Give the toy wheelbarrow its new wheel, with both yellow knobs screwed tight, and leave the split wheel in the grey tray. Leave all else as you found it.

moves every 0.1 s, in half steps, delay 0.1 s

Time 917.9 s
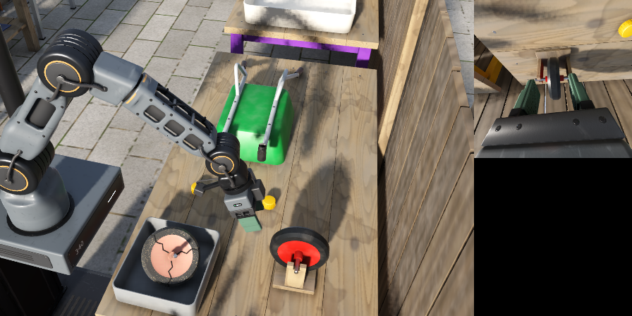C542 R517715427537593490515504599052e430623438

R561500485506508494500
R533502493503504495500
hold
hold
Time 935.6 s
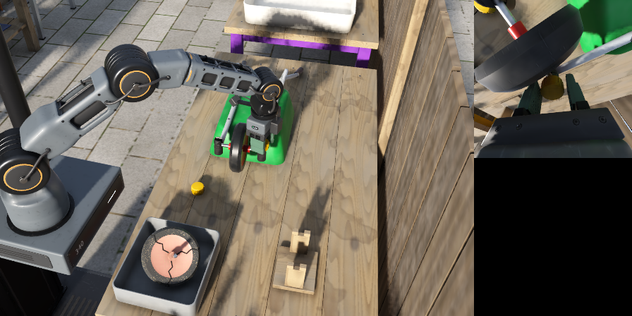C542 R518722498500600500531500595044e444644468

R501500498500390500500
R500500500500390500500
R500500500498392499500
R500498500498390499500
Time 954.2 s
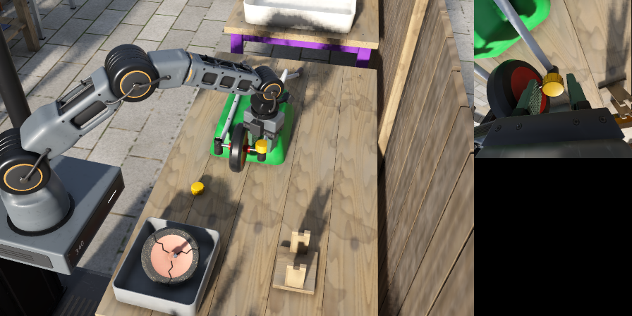C542 R518718498500600500585500447046e443642468

R491418492504488491500
R474428478505470479500
R454448464505450467500
R433474460501434460500
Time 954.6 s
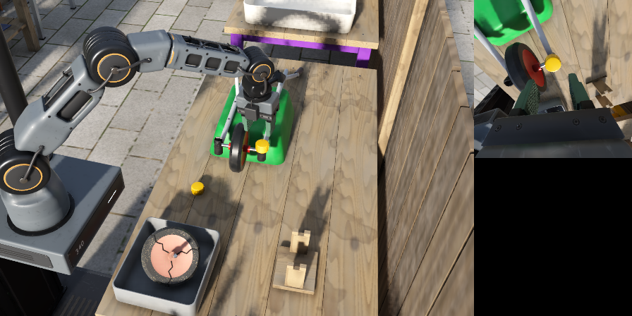C542 R512702494515599506594487468052e430626462

R418502464494422459500
R409528475486416471500
R406546482478414483500
R411564493473412489500
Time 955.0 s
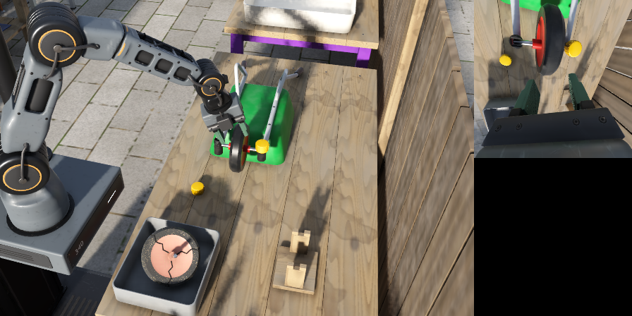C542 R493707488532594513589465529052e411614455

R417576502472412491500
R430586508471412500500
R443592510469414510500
R456600509469414520500
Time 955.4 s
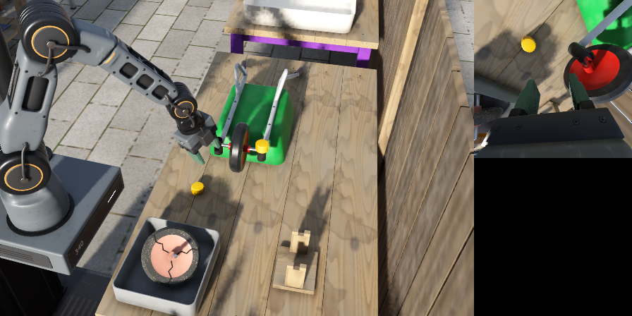C542 R478725489524596512550477584052e413615458

R465602505470418526500
R479588503478438526500
R488568499484458523500
R496538499493478514500
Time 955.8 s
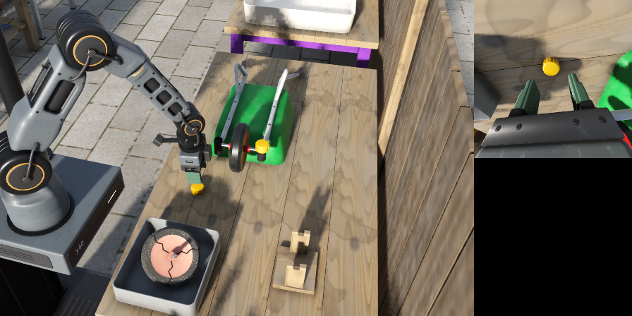C542 R472744489502600501506499600052e427625466

hold
hold
R501500498500500500500
hold
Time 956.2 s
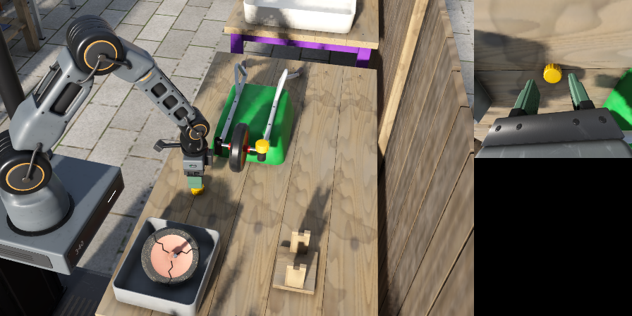C542 R472746489500600500503500600052e428627467

hold
R500516500
R503538499
R503548499
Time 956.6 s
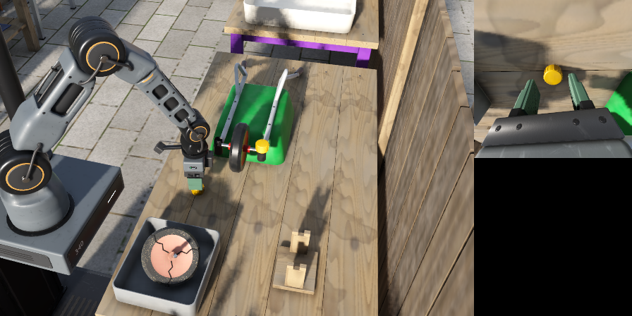C542 R472750489500600500503500600052e431629468

R501544498
R500528500
hold
R500500500
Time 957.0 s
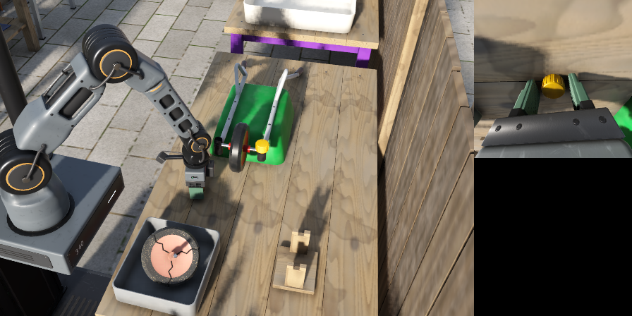C542 R473756489500600500503500600052e434633469

R498498499500500500472
hold
R500500500
hold
hold
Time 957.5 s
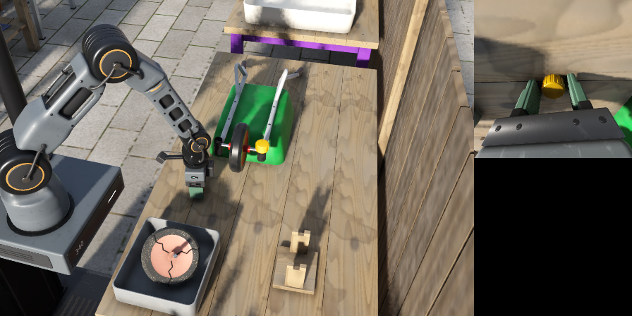C542 R473756489500600500503500600039e434633469

hold
hold
hold
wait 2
R500476500500498500500
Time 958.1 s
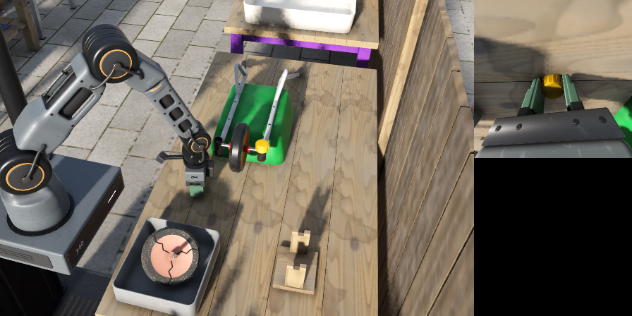C542 R473756489500600500503500600034e434633469

R500452500500492500500
R502432501500470500500
R503420502500444500500
R504420505498426499500
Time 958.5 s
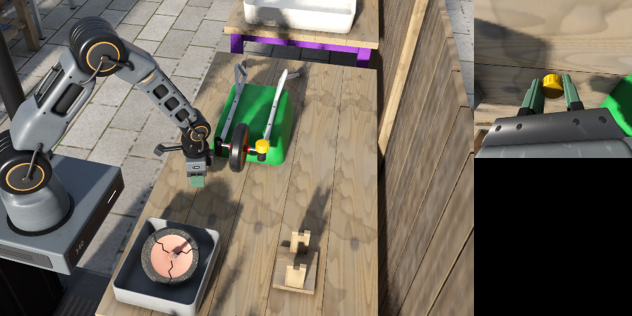C542 R473742490500600500480500598034e427625466

R507426507498418499500
R511432512499414502500
R514432514499414502500
R518436520500414500500
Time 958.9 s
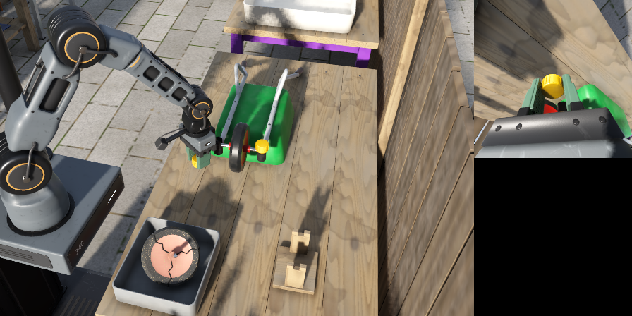C542 R475726492500600500426500567034e420619463

R524440526500414500500
R530444530500414500500
R534450532500414500500
R534458535500414500500
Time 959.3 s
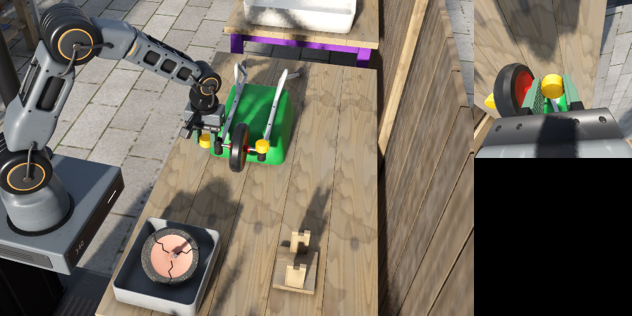C542 R482714498500600500400500507034e419619463

R533466534500416500500
R525482527500430500500
R518496517501450498500
R509502508501474498500
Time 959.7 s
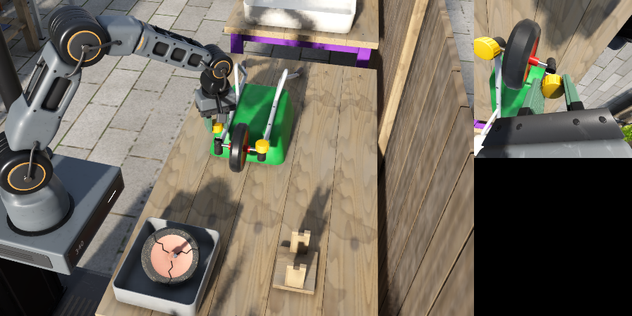C542 R487710504500600500410500456034e422622466

hold
R500500500500498500500
hold
hold
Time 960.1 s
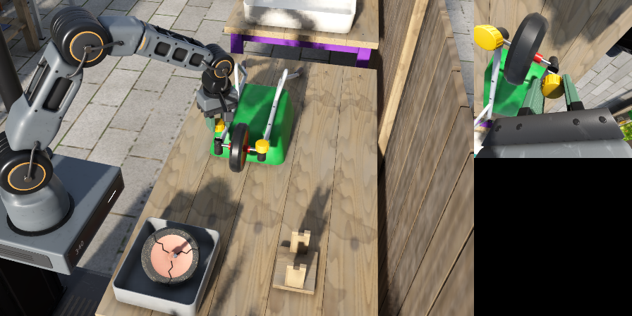C542 R488710505500600500412500452034e422622466

R499520497500480500500
R499540497500462500500
R501544498500464500500
R500536500500476500500
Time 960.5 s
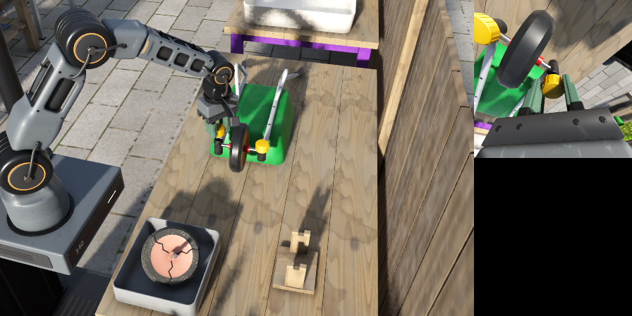C542 R488716504500600500424500436034e424624467

R500528500500488500500
R500520500
R500512500
hold
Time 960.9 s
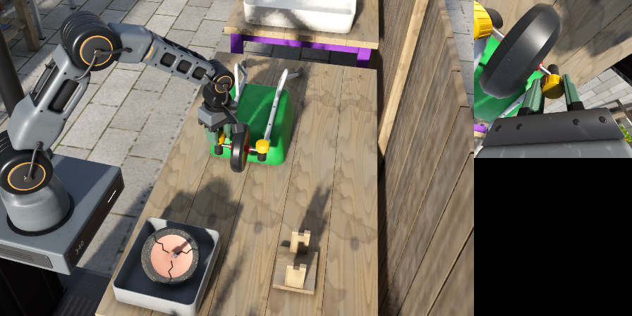C542 R488721504500600500427500431034e426625468

hold
R500504500500544500500
R500504500500588500500
R500504500502604501500
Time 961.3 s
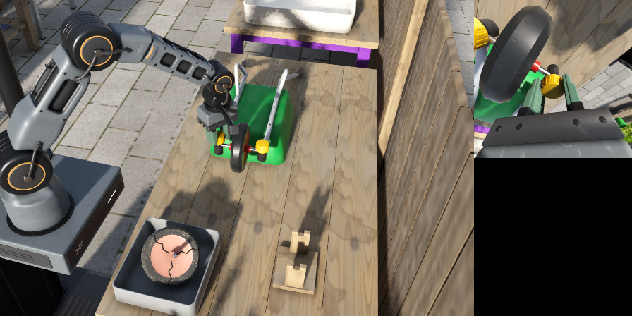C542 R488721504500600500410500457034e426625468

R498504499502606501500
R498504499500606500500
R498504499500606500500
R498504499500606500500
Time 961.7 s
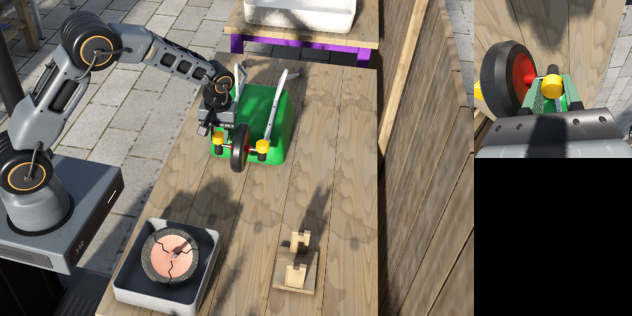C542 R488721505500600500406500534034e426625468

R498504499500606500500
R498504499502606501500
R498504499502606501500
R498504499500606500500
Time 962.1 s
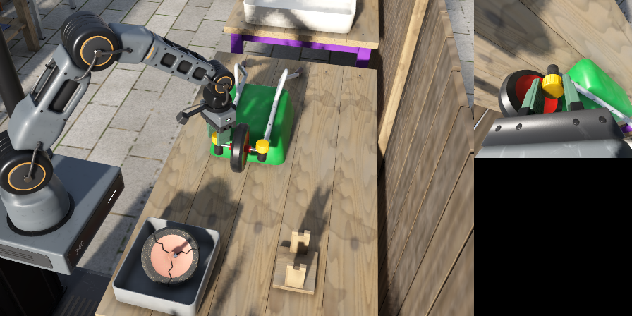C542 R488721504500600500458500591034e426625468

R497504501502606501500
R497504501502606501500
R497504501502604501500
R497504501502604501500
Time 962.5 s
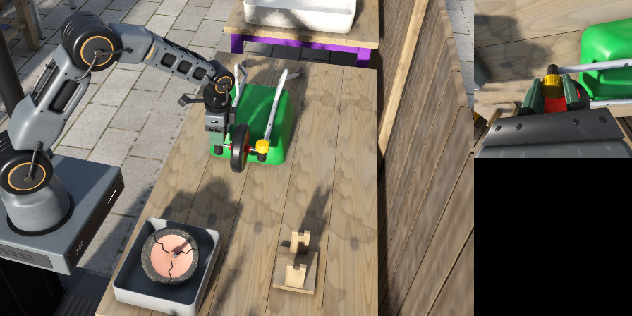C542 R488721504500600499535500594034e426625468

R497504501502606501500
R497504501502606501500
R497504501502606501500
R499504502503608499500
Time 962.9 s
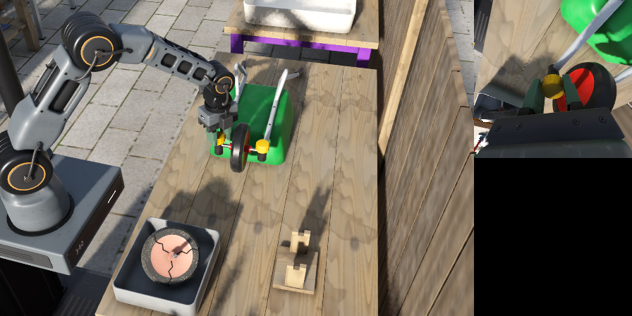C542 R488721504500600500591501541034e426625468

R499504502501606498500
R499504502500606500500
R499504502500606500500
R499504502500606500500
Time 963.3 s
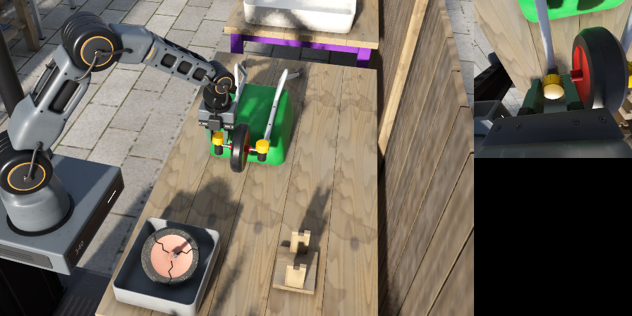C542 R488721504500600500593500464034e426625468

R499504502500598500500
R499504502500562500500
hold
hold
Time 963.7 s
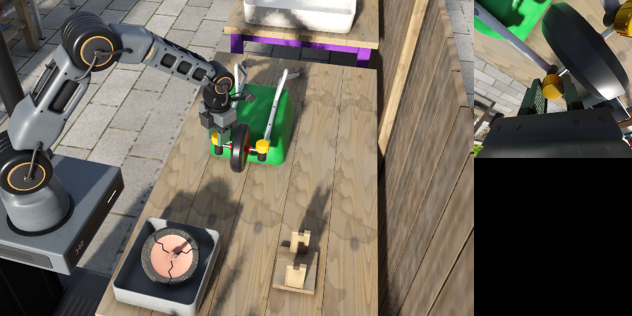C542 R488721504500600500567500426034e426625468

R499504502500502500500
hold
hold
R499504502500500500510
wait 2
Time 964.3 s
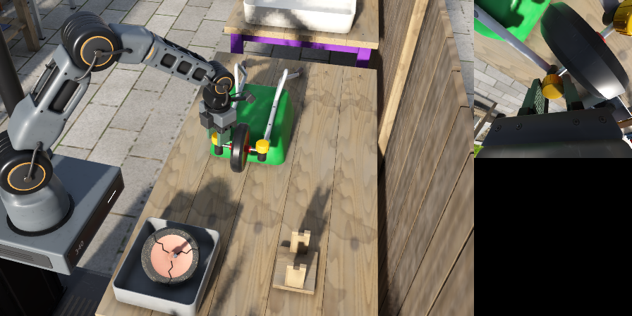C542 R488721504500600500567500426034e426625468

hold
hold
hold
R501498498500492500500
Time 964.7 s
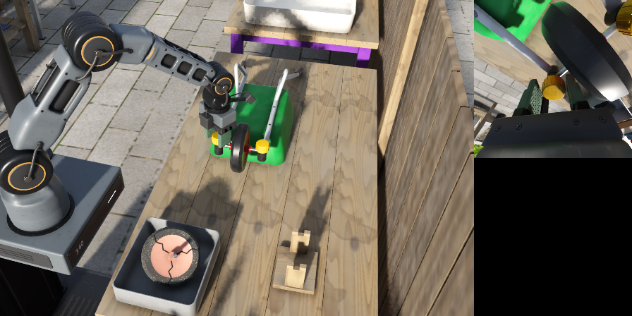C542 R487722504500600500567500426044e426626469

R501498498500454500500
R500498500500414500500
R500500500500394500500
R500500500500390500500
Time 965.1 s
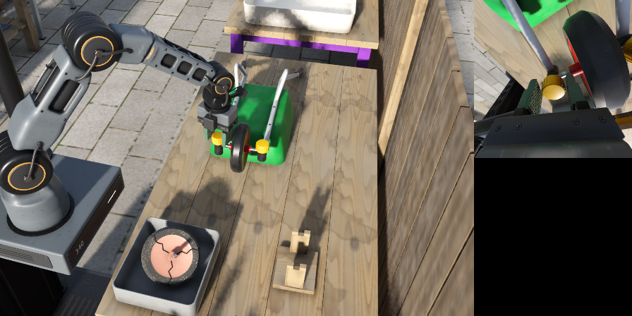C542 R487721504500600500596500471044e426626469

R500500500500390500500
R500500500500390500500
R500500500500388500500
R500500500500390500500
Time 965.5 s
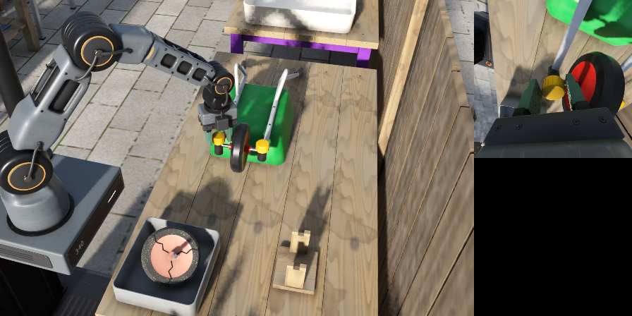C542 R488722504500600500585500552044e426626469

R500498500500390500500
R500498500500390500500
R500500500500390500500
R500500500500390500500
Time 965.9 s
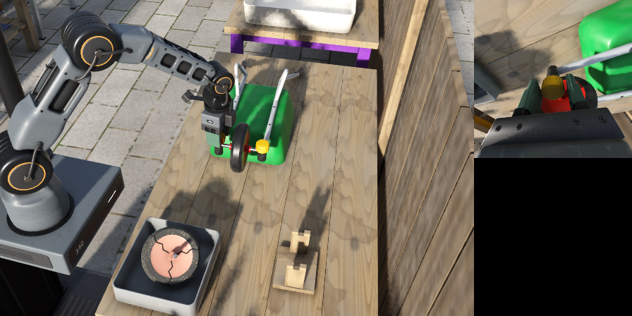C542 R488721504500600500518500598044e426625468

R500500500500390500500
R500500500500390500500
R500500500500390500500
R500500500500390500500
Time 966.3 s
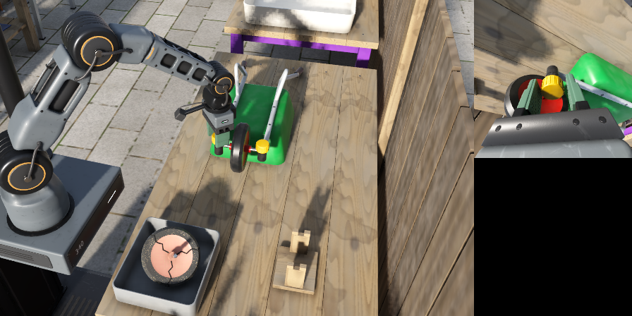C542 R488721505500600500439500579044e426625468

R501500498500390500500
R501500498498390499500
R500500500498390499500
R499498502500390500500
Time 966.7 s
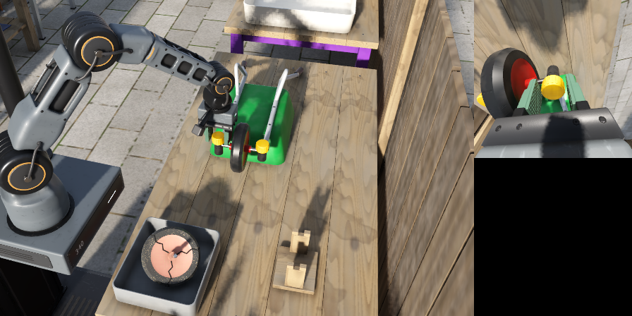C542 R488721504500600500400500509044e426626469

R500498500500390500500
R501500498500390500500
R498500499500388500500
R500500500500390500500
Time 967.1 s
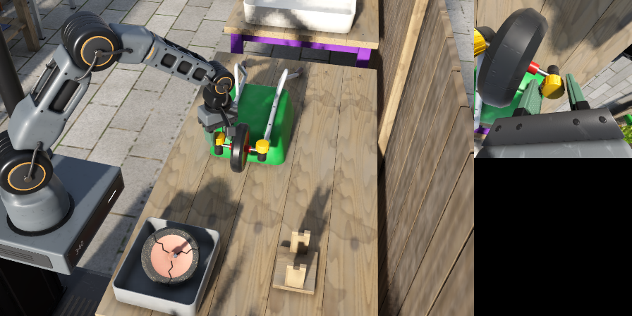C542 R488721504500600500427500432044e426625468

R500500500500390500500
R500500500500390500500
R500500500500388500500
R500498500500396500500
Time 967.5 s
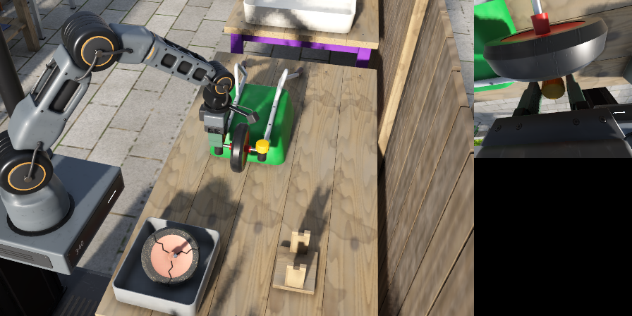C542 R488721504500600500502500400044e426625468

R500500500500436500500
hold
hold
R500500500500500500480
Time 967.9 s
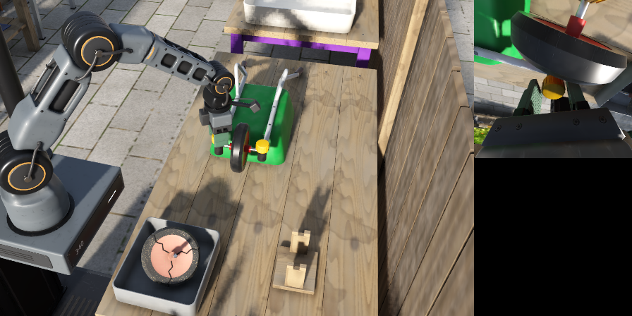C542 R488721505500600500530500405044e426626468

hold
hold
hold
hold
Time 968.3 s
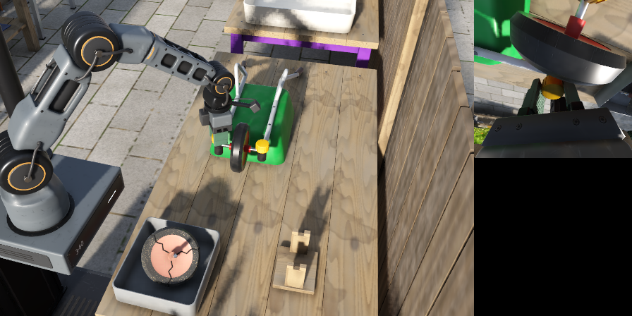C542 R488721504500600500530500405034e426626468

hold
R500500500500508500500
R500500500500546500500
R500500500500588500500
R500500500500606500500
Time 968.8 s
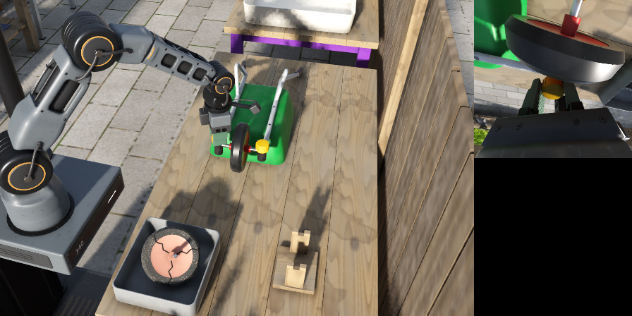C542 R488721504500600500506500400033e426626468

R500500500500610500500
R500500500500610500500
R500500500500608500500
R500500500500610500500
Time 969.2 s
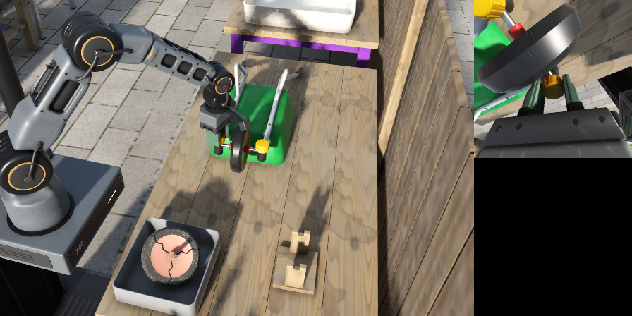C542 R488721504500600500430500428033e426626469

R500500500500610500500
R500500500500610500500
R500500500500610500500
R500500500500610500500
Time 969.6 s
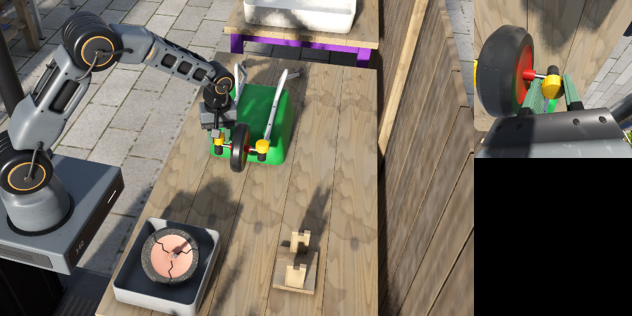C542 R488721504500600500400500503033e426626469

R500500500500610500500
R500500500500610500500
R500500500500612500500
R500500500500610500500
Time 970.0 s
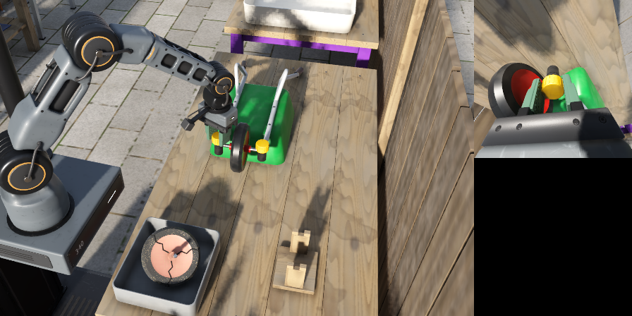C542 R488722504500600500436500577033e426626469

R500500500500608500500
R500500500500612500500
R500500500501612498500
R500500500501612498500
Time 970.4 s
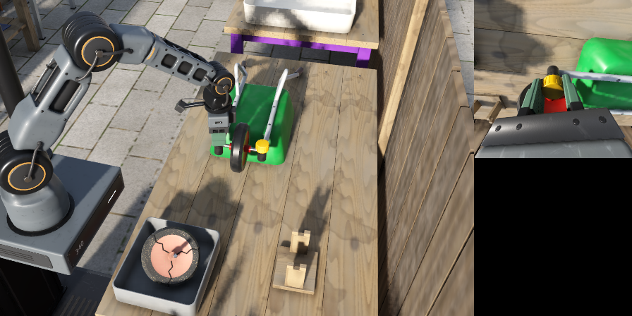C542 R488722504500600500514500599033e426626469

R500500500500610500500
R500500500500610500500
R500500500501610498500
R500500500500610500500
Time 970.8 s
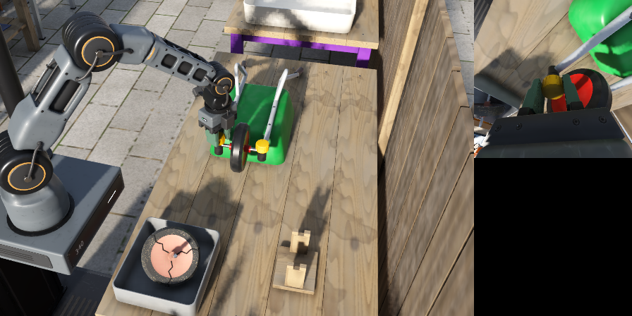C542 R488722504500600500583500556033e426626469

R500500500500610500500
R500500500501610498500
R500500500500610500500
R500500500500612500500
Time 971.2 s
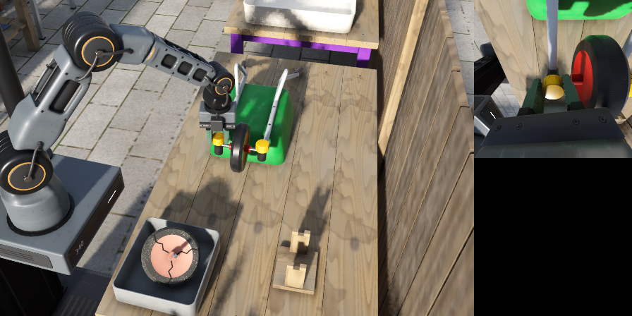C542 R488722504500600500597500477033e426626469

R500500500501602498510
R500500500501562498500
R500500500500522500500
hold
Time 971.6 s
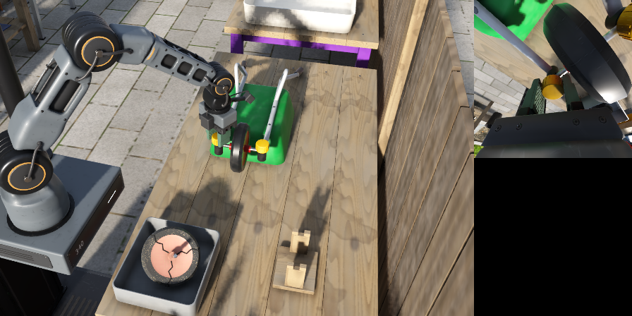C542 R488722504500600500567500426040e426626469

hold
hold
R500498500500454500500
R500498500500408500500
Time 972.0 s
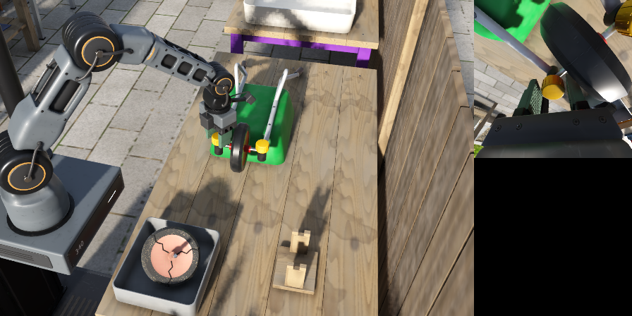C542 R488722504500600500576500435043e426626469

R500500500500390500500
R498500499500388500500
R500500500500390500500
R500500500500390500500
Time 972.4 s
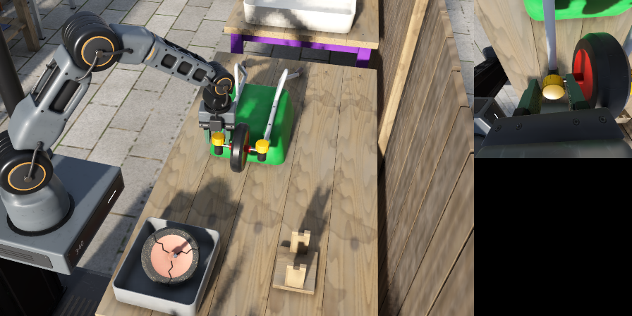C542 R488722504500600500599500513043e426626469

R500500500500390500500
R500500500500390500500
R500500500500390500500
R500500500500390500500
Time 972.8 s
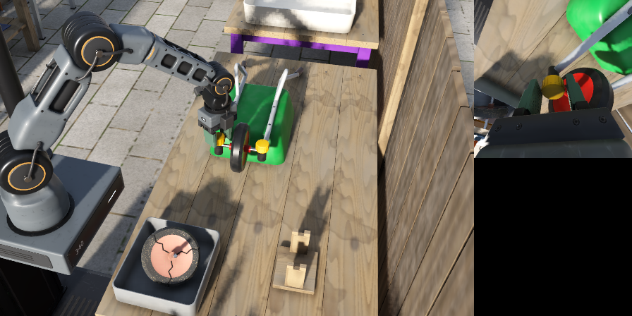C542 R488722505500600500557500582043e426626469

R500500500500390500500
R501500498500390500500
R501500498500392500500
R500500500500392500500
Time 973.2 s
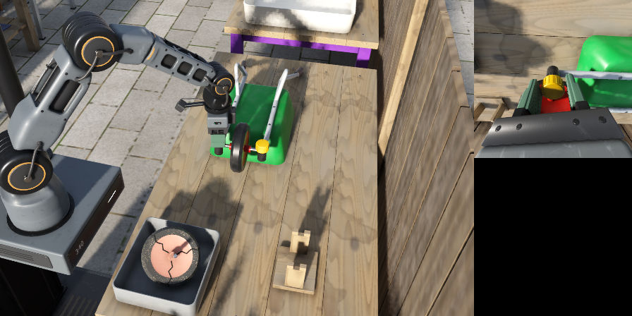C542 R488722504500600500477500597043e426626469

R500500500500390500500
R500500500500390500500
R500500500500390500500
R500500500500390500500
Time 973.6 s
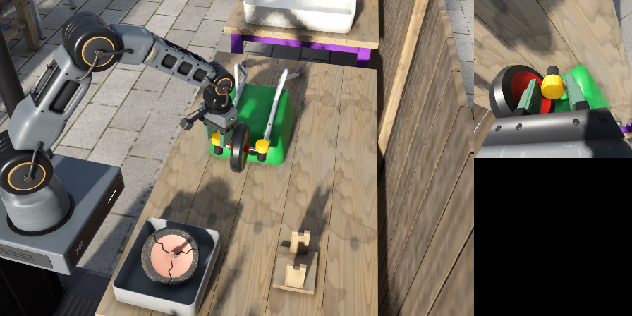C542 R488722504499600500413499549043e426626469

R500500500498388499500
R498498499499390497500
R498498499500390500500
R500500500500390500500
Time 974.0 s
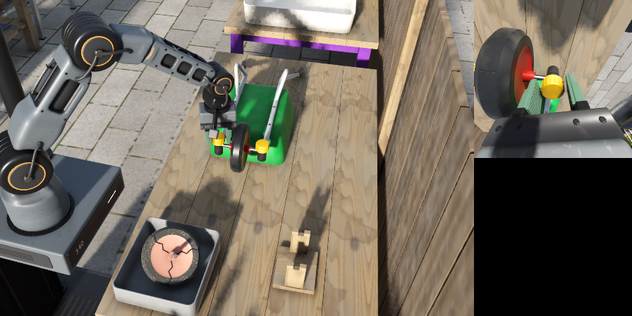C542 R487722504500600500405500467043e426625468

R500502500500390500500
R500500500500390500500
R500498500500390500500
R500500500500390500500
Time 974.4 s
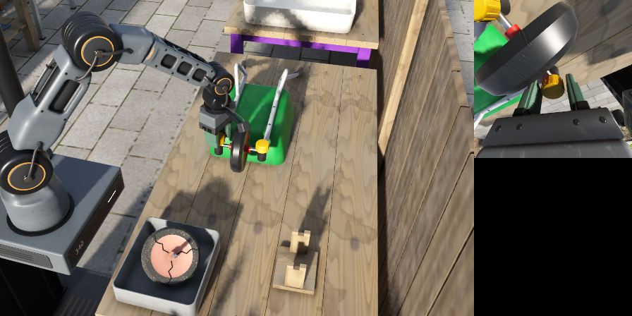C542 R488722504500600500461500408043e426626469

R500500500500390500500
R500500500500396500500
R500500500500436500500
hold
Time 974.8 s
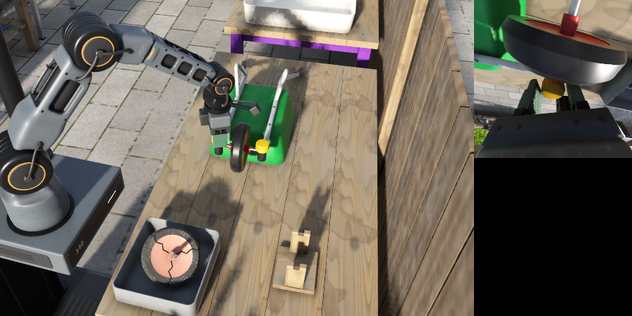C542 R487722505500600500529500404043e426626469

hold
R501500498500500500480
hold
hold
hold
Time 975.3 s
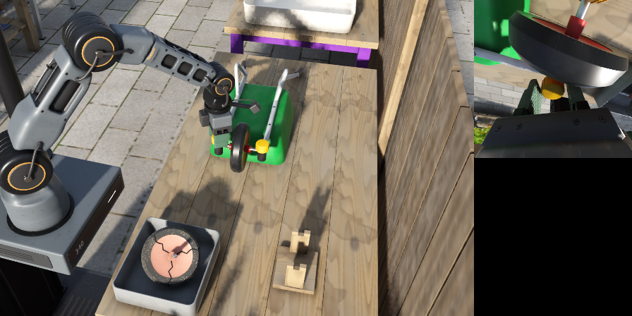C542 R488722504499600500530500405039e426626469

hold
hold
R500500500500508500500
R500500500500546500500
